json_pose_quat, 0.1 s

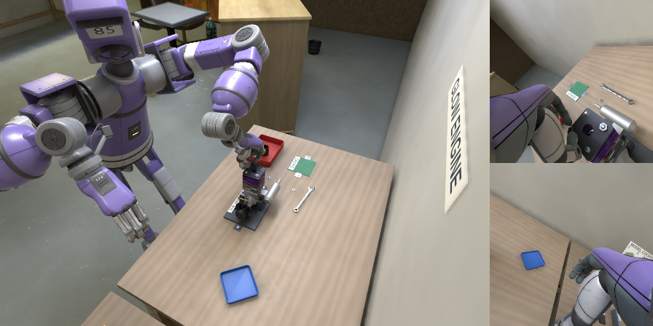R 428 -272 261, 0 0 -100, 100 -1 0, 69, tips 15 5 125, 21 89 125, 4 89 126, -12 89 122. L 468 125 159, -1 0 -100, -17 -99 0, 5, tips 17 -32 107, 18 -61 108, 6 -43 74, -10 -40 66. Base. Camera 876 -426 796, -46 58 -68, 79 61 -1
{"right": {"position": [0.428, -0.272, 0.261], "rotation": [0.002, -0.709, -0.705, 0.002], "gripper": 0.069, "thumb": [0.015, 0.005, 0.125], "index": [0.021, 0.089, 0.125], "middle": [0.004, 0.089, 0.126], "ring": [-0.012, 0.089, 0.122]}, "left": {"position": [0.468, 0.125, 0.159], "rotation": [0.001, 0.996, -0.085, -0.003], "gripper": 0.005, "thumb": [0.017, -0.032, 0.107], "index": [0.018, -0.061, 0.108], "middle": [0.006, -0.043, 0.074], "ring": [-0.010, -0.040, 0.066]}, "base": [0.000, 0.000, 0.000]}

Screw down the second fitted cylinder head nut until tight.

{"right": {"position": [0.428, -0.273, 0.262], "ring": [-0.012, 0.088, 0.122]}, "left": {"rotation": [0.000, 0.996, -0.089, -0.002], "gripper": 0.000, "thumb": [0.017, -0.037, 0.107], "index": [0.019, -0.055, 0.108]}}
